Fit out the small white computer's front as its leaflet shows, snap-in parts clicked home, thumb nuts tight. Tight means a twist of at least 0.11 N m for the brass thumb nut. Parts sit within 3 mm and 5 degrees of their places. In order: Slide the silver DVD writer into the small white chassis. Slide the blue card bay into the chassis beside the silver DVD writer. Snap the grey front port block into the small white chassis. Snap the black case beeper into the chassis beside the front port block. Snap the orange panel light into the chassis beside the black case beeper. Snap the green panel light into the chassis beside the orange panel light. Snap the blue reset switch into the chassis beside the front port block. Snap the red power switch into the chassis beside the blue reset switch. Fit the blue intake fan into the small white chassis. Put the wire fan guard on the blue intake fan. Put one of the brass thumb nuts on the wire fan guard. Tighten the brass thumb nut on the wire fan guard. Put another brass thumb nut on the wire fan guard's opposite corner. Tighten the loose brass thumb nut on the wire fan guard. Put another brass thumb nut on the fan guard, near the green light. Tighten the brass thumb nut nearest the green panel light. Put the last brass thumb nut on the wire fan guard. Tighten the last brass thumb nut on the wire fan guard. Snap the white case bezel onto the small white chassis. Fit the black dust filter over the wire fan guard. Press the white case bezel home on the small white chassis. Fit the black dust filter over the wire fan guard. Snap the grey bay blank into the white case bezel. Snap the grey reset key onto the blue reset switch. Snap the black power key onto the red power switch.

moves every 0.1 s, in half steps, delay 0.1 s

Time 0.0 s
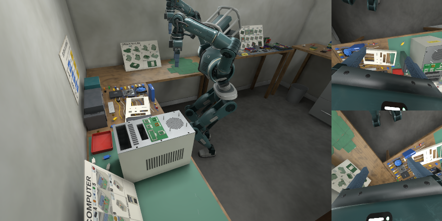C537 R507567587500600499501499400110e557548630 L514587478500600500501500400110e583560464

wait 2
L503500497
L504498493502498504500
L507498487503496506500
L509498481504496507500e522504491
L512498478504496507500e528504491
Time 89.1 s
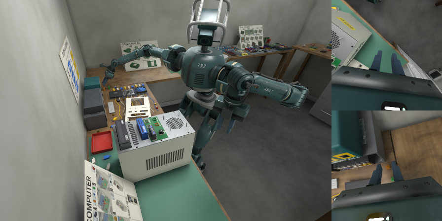C537 R363673570445580477463501593027e463605594 L557610364500600500578500437027e624582384

hold
hold
hold
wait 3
R501526496501498499500
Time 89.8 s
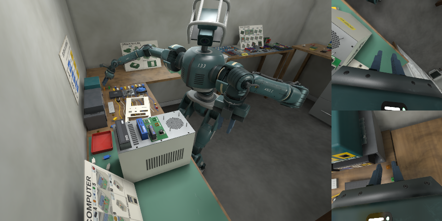C537 R363673570445580477463501593027e463605594 L557610364500600500578500437027e624582384

R503552494501494499500
R501558499
R500548503
R500528503 L501500501
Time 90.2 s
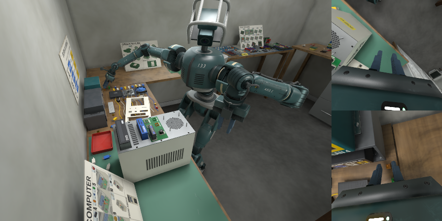C537 R363681569446581476460501592027e459603591 L557610364500600500578500437027e624582384

hold
hold
R500500500500500500472
hold
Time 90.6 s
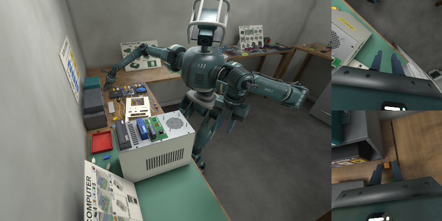C537 R363685569446581476460501592027e457602588 L557610364500600500578500437027e624582384

hold
hold
hold
hold
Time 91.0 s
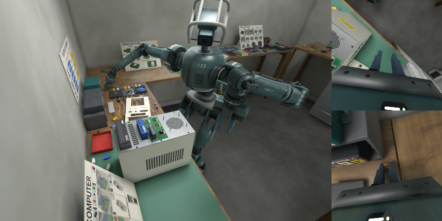C537 R363685569446581476460501592011e457602588 L557610364500600500578500437027e624582384

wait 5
R501500501
hold
hold
hold
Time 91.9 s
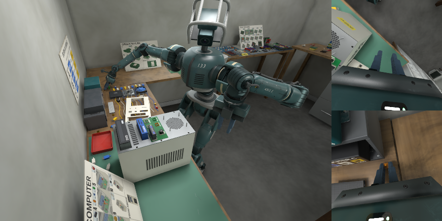C537 R363685569446581476460501592011e457602588 L557610364500600500578500437027e624582384

R500468497
R500432497e535510538
R501404496e542508540
R508396491
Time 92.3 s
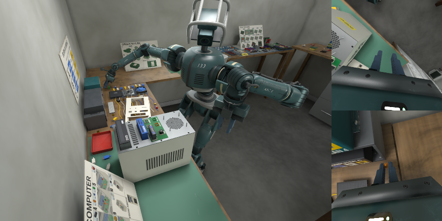C537 R363678569446580476460501592011e460603592 L557610364500600500578500437027e624582384

R520400470500494500500
R535414445500488500500
R551440422500480500500
R562462407500476500500
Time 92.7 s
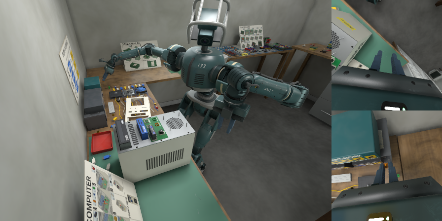C537 R367658563447581474457501590011e468604598 L557610364500600500578500437027e624582384

R567476402499474499500
R566478400499474499500e509504505
R567478399499474499500e500504500
R569478400499476499500e497504497
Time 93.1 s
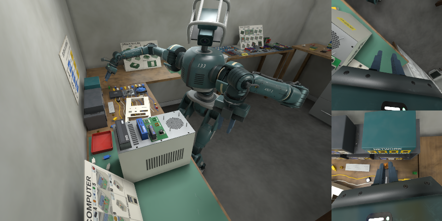C537 R380651544452580466442500582011e471605600 L557610364500600500578500437027e624582384

R567478402499476499500e491498495
R566476403500476500500e486492492
R567480402500476500500e481490488
R569478403500476500500e474490481
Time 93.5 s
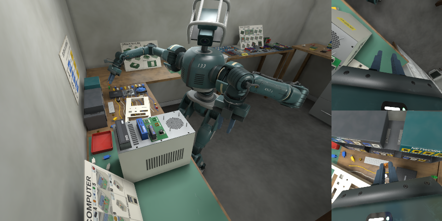C537 R394646524458580458429500571011e470605599 L557610364500600500578500437027e624582384

R566476403499476499500e470488477
R568478404499476499500
R568476404499476499500
R568478404500476500500
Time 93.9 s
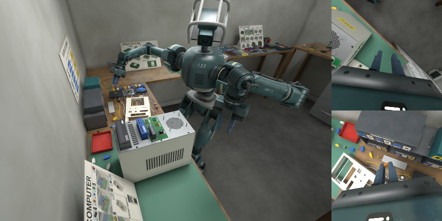C537 R408642503466580451418500558011e463602595 L557610364500600500578500437027e624582384

R568478404500476500500
R568476404500476500500
R566476406500476500500
R568476404499476499500
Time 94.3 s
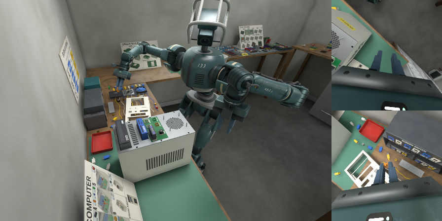C537 R421637483474580446410500543011e454597585 L557610364500600500578500437027e624582384

R569476406499476499500e456464424
R568476407500476500500e460460419
R566476406499476501500e465462415
R566478406500478500500e469468410
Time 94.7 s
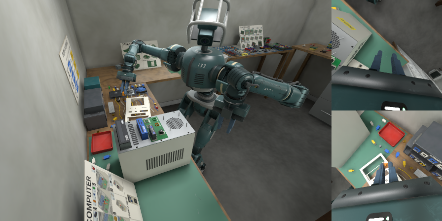C537 R435632464484581443404500527011e444590569 L557610364500600500578500437027e624582384

R568476407500478500500e476466406
R568476407499476499500e484466403
R569474406497476500500
R568476407499476501500
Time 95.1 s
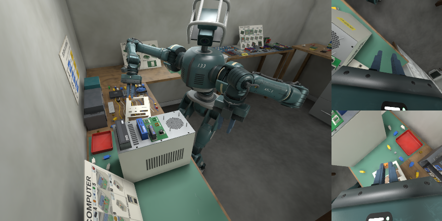C537 R449627444494581441401500511011e439583550 L557610364500600500578500437027e624582384

R568476407500476500500
R568476407500476500500
R568476407499476499500
R568478407497476500500e524484402
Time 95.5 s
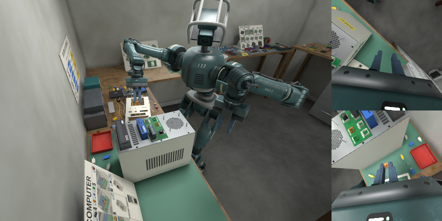C537 R463622424504581441400500494011e439579528 L557610364500600500578500437027e624582384

R568482407499478501500e529490401
R568484407499478501500e536498400
R568490407500478500500e542506402
R564496412499478499500
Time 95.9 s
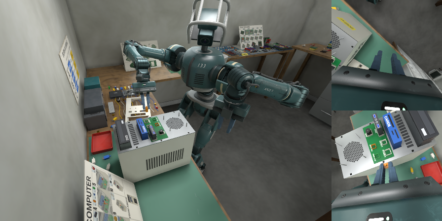C537 R477618405513581442403500477011e445577507 L557610364500600500578500437027e624582384

R550504429497484500500
R532512454499490501500
R513510477499494501500
R504504493
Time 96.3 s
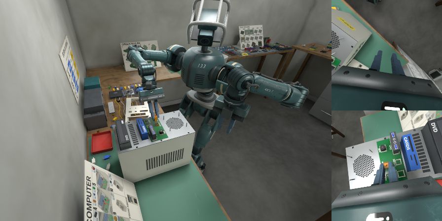C537 R488618390520581444406499465011e453579491 L557610364500600500578500437027e624582384

hold
hold
hold
hold
R500510500501500499500
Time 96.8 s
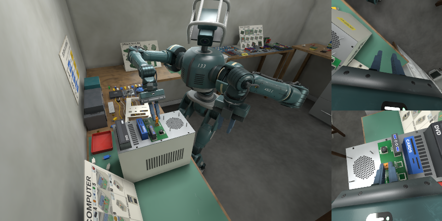C537 R488619389521580444407499464011e454580490 L557610364500600500578500437027e624582384

R501518501503502500500
R501522501
R501516501
R501510501
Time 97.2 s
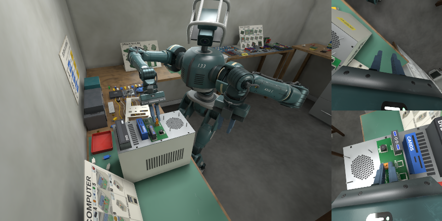C537 R489622389520581445406500465011e454581490 L557610364500600500578500437027e624582384

hold
hold
hold
R500510500
R500522500
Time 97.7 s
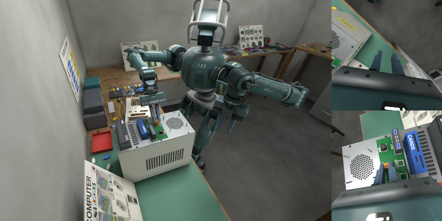C537 R489623389520581445406500465011e454581490 L557610364500600500578500437027e624582384

R499528501503498500500
R499536501
R499538501
R499534501
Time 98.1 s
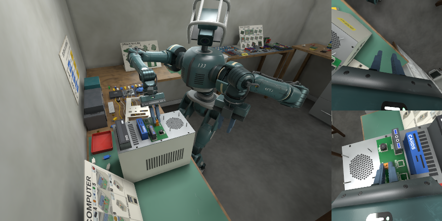C537 R489624389521580443407499464011e453583490 L557610364500600500578500437027e624582384

R500520500507500501500
R500504500
R500496500
R499492501
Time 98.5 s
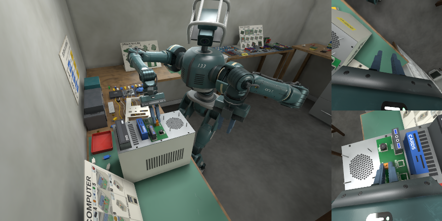C537 R489624389521581445407500464011e454582490 L557610364500600500578500437027e624582384

hold
hold
R500500500
hold
hold
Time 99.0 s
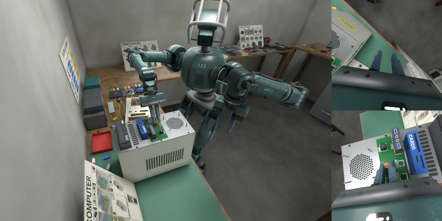C537 R489624389521581446407500464011e454582490 L557610364500600500578500437027e624582384

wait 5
R500500500500500500510
R500500500500500500509
hold
hold
